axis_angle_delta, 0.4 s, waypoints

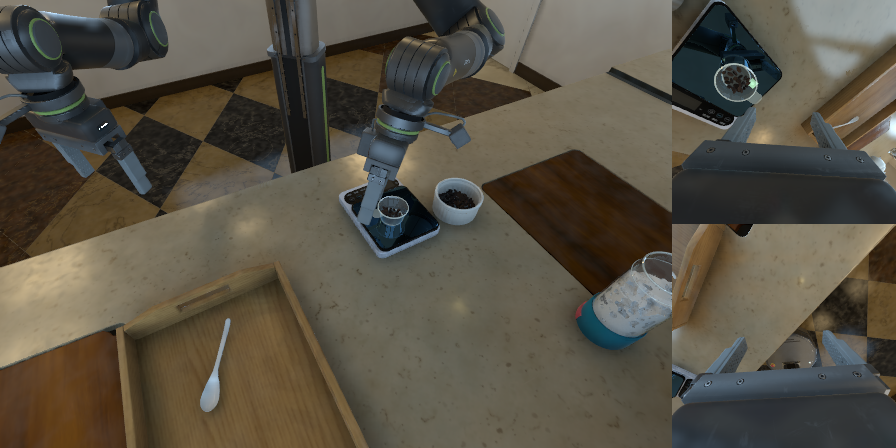R 599 14 162, 0 0 -100, 0 -100 0, 110. L 479 412 113, 35 -15 -92, 94 5 35, 80. Camera 856 505 528, -59 -25 -77, -35 94 -3

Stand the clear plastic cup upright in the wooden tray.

right position: 0.0 0.0 0.0; rotation: 0.50 -0.86 0.06 0.1
left position: -3.3 1.8 -0.7; rotation: -0.41 0.29 0.86 28.0
